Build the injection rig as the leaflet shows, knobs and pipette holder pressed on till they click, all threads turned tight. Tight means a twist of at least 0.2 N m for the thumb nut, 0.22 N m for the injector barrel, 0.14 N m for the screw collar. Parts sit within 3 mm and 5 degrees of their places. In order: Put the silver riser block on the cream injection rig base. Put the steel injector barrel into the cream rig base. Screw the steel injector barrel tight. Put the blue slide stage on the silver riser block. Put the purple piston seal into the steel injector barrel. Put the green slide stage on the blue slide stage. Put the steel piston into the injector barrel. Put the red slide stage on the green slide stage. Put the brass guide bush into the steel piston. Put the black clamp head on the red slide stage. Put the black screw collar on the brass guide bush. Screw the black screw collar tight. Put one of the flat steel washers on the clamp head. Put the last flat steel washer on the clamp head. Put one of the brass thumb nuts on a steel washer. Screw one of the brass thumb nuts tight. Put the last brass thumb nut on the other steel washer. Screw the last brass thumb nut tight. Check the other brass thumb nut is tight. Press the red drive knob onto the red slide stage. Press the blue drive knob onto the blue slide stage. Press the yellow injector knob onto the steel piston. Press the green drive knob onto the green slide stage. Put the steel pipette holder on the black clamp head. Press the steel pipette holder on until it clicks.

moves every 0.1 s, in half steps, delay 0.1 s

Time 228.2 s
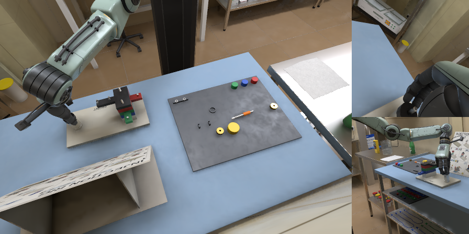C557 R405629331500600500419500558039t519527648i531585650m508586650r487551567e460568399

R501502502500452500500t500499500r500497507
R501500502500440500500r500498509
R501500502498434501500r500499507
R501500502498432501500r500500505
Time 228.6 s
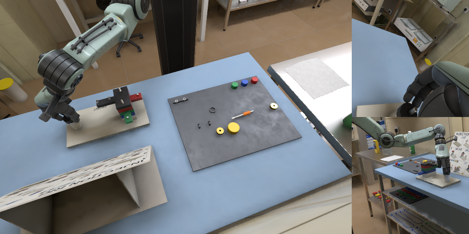C557 R405629331501600501402500521040t519527648i531585650m508587650r487548576e464581411

R501502502498430501500
R498502501498430501500
R498502501500432500500r500500501
R498500501499434498500
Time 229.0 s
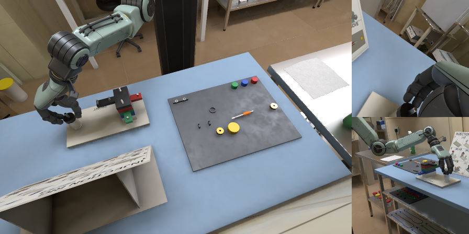C557 R405629331500600501406500467040t519527648i531585650m508587650r487548579e464589424

R500500500497434499500
R499502503497436499500
R498502501497438499500
R498502501499438498500
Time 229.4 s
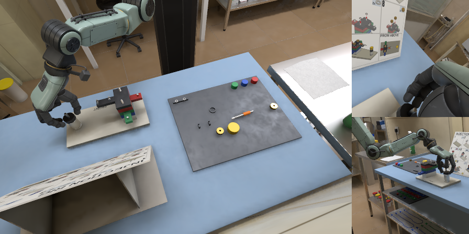C557 R405629331499600500433500425040t519527648i531585650m508587650r487548580e462591431

R498500501499438498500
R497500499499436498500
R500502500499436498500
R500500500499436498500
